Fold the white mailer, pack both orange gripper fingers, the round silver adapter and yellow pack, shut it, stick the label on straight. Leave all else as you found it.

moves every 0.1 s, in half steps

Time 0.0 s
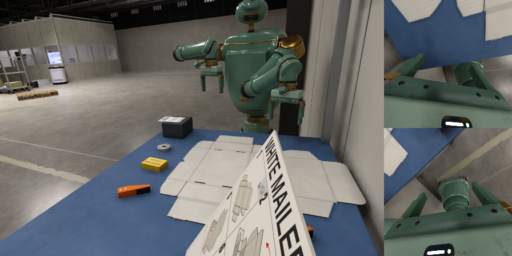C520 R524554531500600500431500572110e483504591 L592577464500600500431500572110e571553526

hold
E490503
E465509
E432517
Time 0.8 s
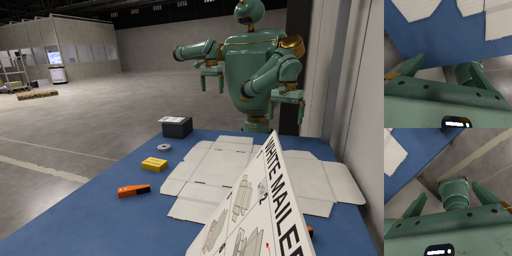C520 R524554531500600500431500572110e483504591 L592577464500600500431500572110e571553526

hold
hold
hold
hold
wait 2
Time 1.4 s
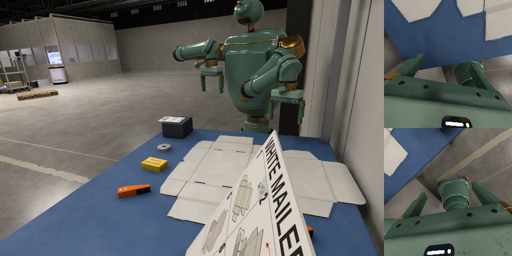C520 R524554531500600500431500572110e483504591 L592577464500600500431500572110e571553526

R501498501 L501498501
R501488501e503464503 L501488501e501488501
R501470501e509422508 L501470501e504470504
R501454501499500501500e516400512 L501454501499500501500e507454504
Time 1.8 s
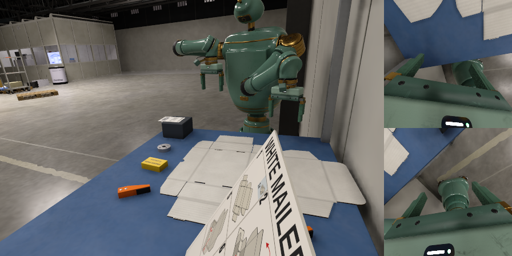C520 R524550531500600500431500572110e484496592 L592573464500600500431500572110e571549527

R503448503e519400512 L501450501e507448504
R501452501e519414509 L500454500e509452505
R499464499e517428508 L500464500e514462505
R499482499e513450504 L500482500e514480505
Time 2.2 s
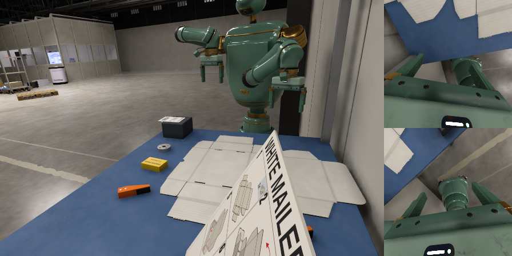C520 R524541531500600500431500572110e488477594 L593564464499600499431500572110e573539528

Re507476501
L500500500501500499500
hold
hold
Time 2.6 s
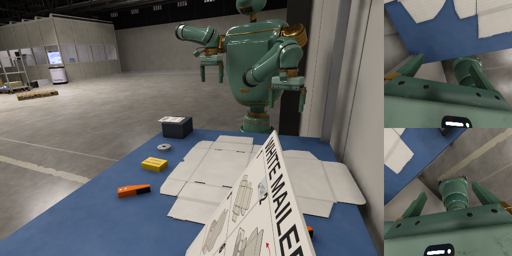C520 R524541531500600500431500572110e489474594 L592564464500600500431500572110e574538528

hold
B500499501
B501497503
B502493506
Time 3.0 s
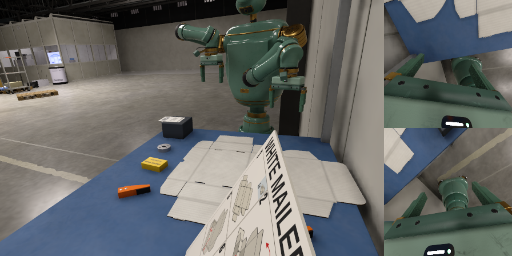C520 R524541531500600500430500572110e489474594 L593564464500600500430500572110e573538528

B503489510
B504485513
B505482516
B506479519
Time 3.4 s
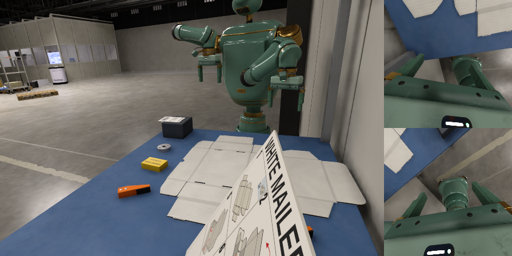C520 R521541532500600500427500569110e484474592 L592564467500600500427500569110e571538530

B508475522
B509471525
B509468529
B510465532
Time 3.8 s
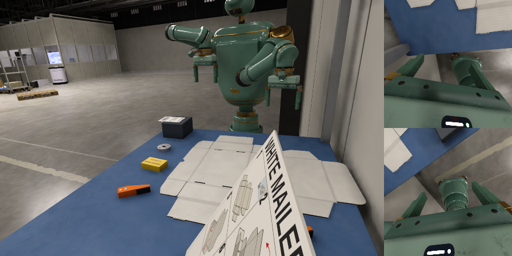C520 R516541532500600500422500563110e474474590 L592564473500600500422500563110e566538534

B512462535
B513458537
B514455540
B515452543
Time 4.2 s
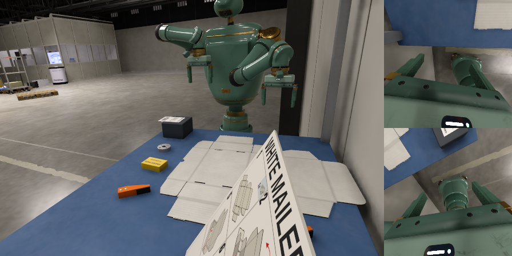C520 R508541531500600500416500554110e461474584 L590564482500600500416500554110e558538539

B516450545
B517448547
B517446549
B518443552
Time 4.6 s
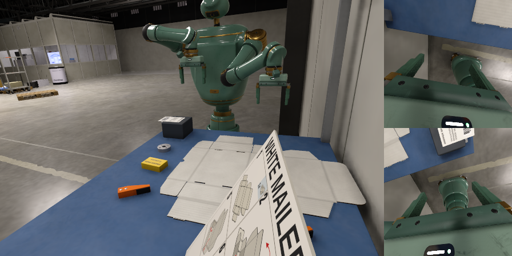C520 R499541529500600500409500541110e445474575 L587564492500600500409500541110e547538543

B519440554
B520438556
B521437557
R500500500502500499500 B522434559
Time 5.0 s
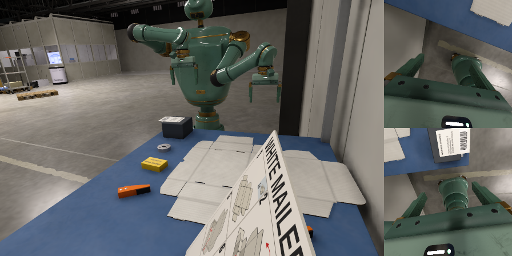C520 R488541525500600500403500526110e428474562 L581564503500600500403500526110e534538547

B522433560
B523430563
B523431563
L500500500 B524430564
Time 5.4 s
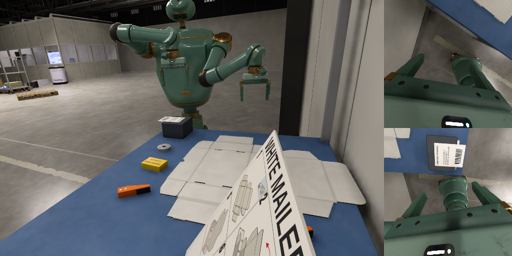C520 R477541519500600501400500507110e411474544 L573564514500600500400500507110e518538549

B525427566
B525426566
B525426567
B524427567
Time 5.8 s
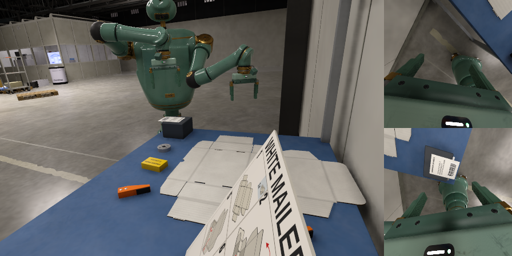C520 R467541509500600501401500488110e397474521 L562564524500600500401500488110e501538547

B524427567
B525426566
B526425567
B525427566
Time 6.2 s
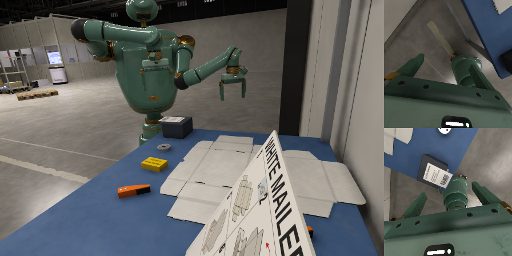C520 R458541498500600501405500468110e388474496 L549564531500600500405500468110e485538542

B524427566
B525426567
B525427567
B524430564
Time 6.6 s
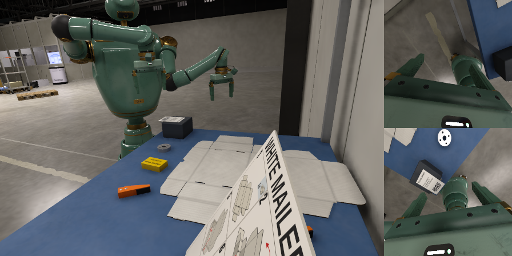C520 R453541486500600500413500451110e384474471 L535564536500600500413500450110e471538535

B524429564
B522432562
B522432562
B522434559
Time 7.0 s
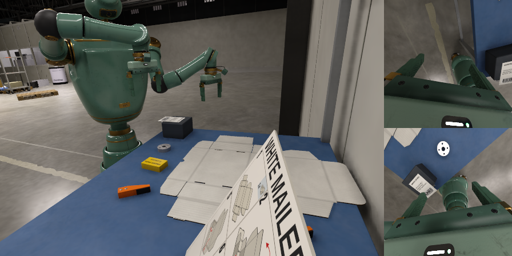C520 R450541474500600500424500435110e385474446 L522564538500600500424500435110e458538525

B521436557
B521437557
B520440554
B519441553
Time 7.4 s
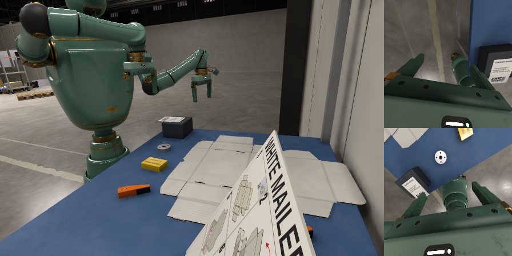C520 R449541463500600500435500424110e390474424 L509564538500600500435500424110e449538514

B517444550
B517447548
B516449546
B515452544
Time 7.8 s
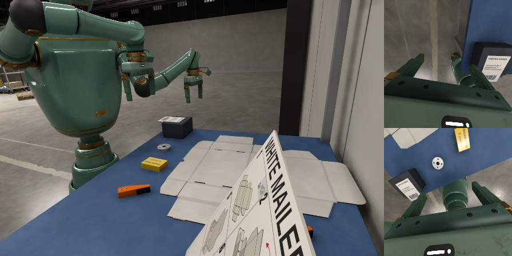C520 R450541453499600500447500415110e397474406 L499564536500600500447500415110e442538504

B514456540
B513458537
B512460536
B511464532
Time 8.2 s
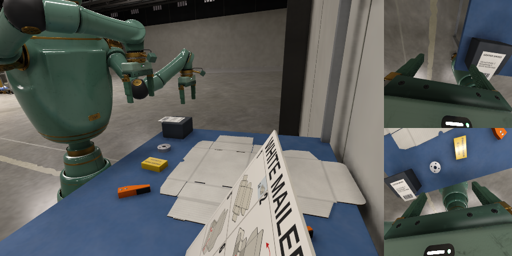C520 R451541446499600500456500410110e404474393 L491564534500600500456500410110e438538495

B510468529
B509470527
B508473524
B507478520
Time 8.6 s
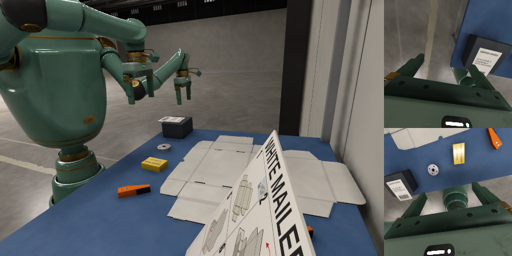C520 R453541441499600500463500407110e410474384 L486564531500600500463500407110e436538488

B505481517
B504484514
B503488511
B502492507
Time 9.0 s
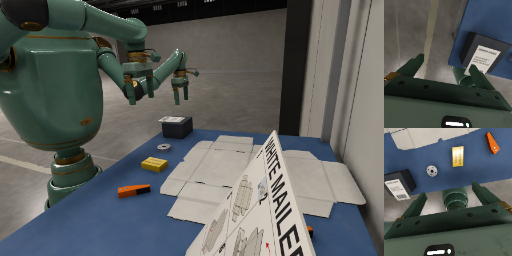C520 R454541439499600500467500406110e414474380 L483564530500600500467500406110e435538485

B502495504
hold
hold
hold
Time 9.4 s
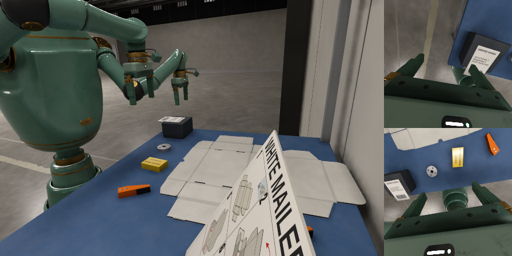C520 R454541438499600500467500406110e415474379 L483564530500600500467500406110e435538484

hold
R499500503
R496500508504504501500
R493500515511508502500e497504492
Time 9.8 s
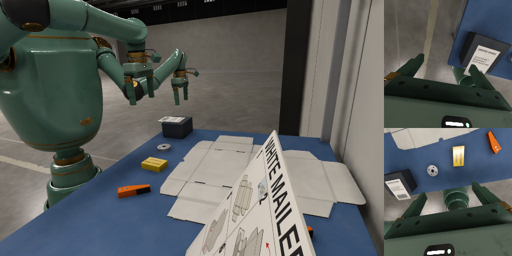C520 R454541440499600502465502406110e415475379 L483564530500600500467500406110e435538484

R490498525517512505500e497506491
R487498534524518506500e497506491
R485496546529524511500e495510487
R483490553534528513500e494514483
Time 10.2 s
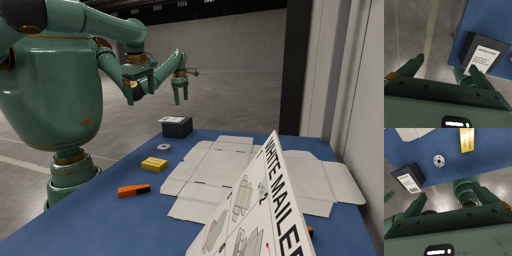C520 R451541446495598518454514412110e414476377 L483564530500600500467500406110e435538484

R483482559540534515500e493516481
R484472567546542522500e493520479
R487460571553548528500e489520474
R490448574557554535500e489524474
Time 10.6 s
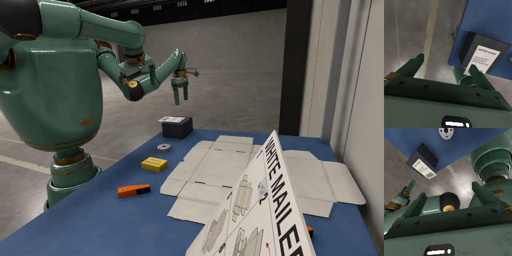C520 R448534462491584554424529442110e413480373 L483564530500600500467500406110e435538484

R499434568559560540500e485524471
R510418564563564550500e485528471
R523406551566568559500e482530468
R538400533569572569500e480532467
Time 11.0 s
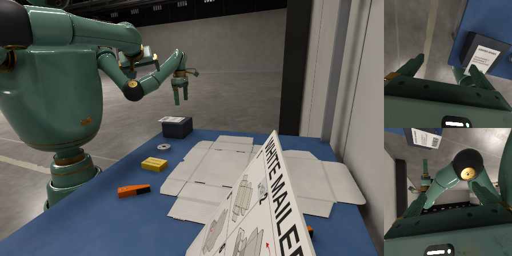C520 R450519473497554584402513488110e410484368 L483564530500600500467500406110e435538484

R555398512572574576500e481534471
R572402487573574584500e478536470
R586414461576574592500e476536470
R594432436580574597500e475536471
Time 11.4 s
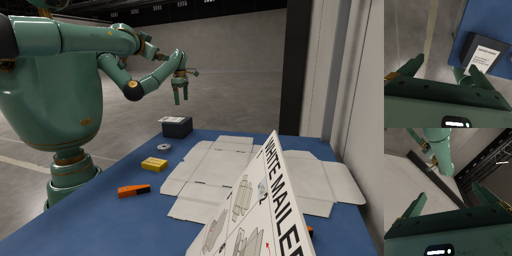C520 R467498470533510594426440532110e405490361 L483564530500600500467500406110e435538484

R598456412583574600500
R595486391583572602500
R587518375584572604500
R570548369582572602500
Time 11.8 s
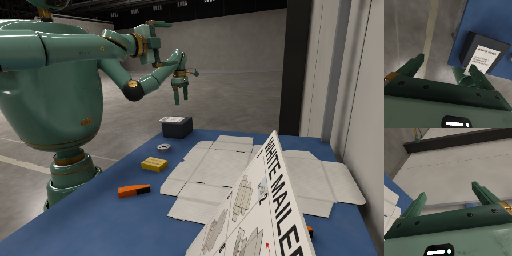C520 R486497447574502567503400500110e399497355 L483564530500600500467500406110e435538484

R549576363582572602500
R523598368578572597500
R495614374572572593500
R468622388562572590500
